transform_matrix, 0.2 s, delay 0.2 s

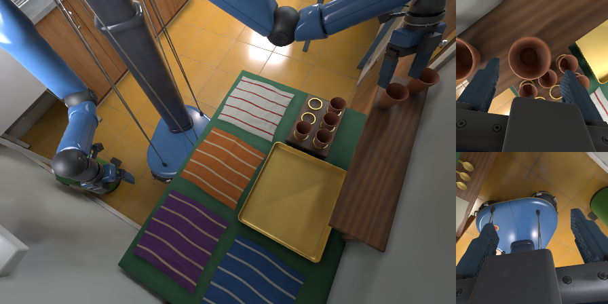R 429 -170 81, 0 0 -100, 0 -100 0, 94. L 460 726 314, 39 1 -92, 2 -100 0, 79. Base. Camera 727 216 796, -38 3 -92, 27 96 -8
right matrix: 1.000 0.000 0.000 0.429 0.000 -1.000 0.000 -0.170 0.000 0.000 -1.000 0.081; gripper: 0.094
left matrix: 0.919 0.018 0.394 0.460 0.017 -1.000 0.006 0.726 0.394 0.002 -0.919 0.314; gripper: 0.079
base: 0.000 0.000 0.000

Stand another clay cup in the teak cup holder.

right matrix: 1.000 -0.001 0.001 0.428 -0.001 -1.000 0.000 -0.170 0.001 0.000 -1.000 0.081
left matrix: 0.935 0.013 0.355 0.475 0.014 -1.000 0.001 0.729 0.355 0.004 -0.935 0.286
